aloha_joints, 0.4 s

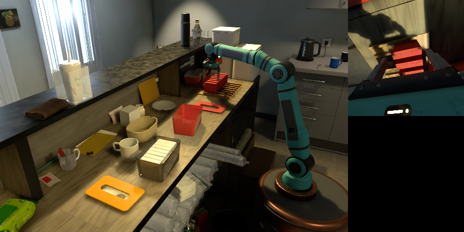R joints 19 16 72 0 92 71, 774 -246 140, 0 0 -100, 100 0 0, 102. Base. Camera 90 1648 774, 42 -80 -43, -89 -46 -2
[0.333, 0.274, 1.254, 0.001, 1.608, 1.240, 0.92, 0.000, 0.000, 0.000]

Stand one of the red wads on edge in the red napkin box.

[0.339, 0.274, 1.289, 0.001, 1.574, 1.234, 0.92, 0.000, 0.000, 0.000]
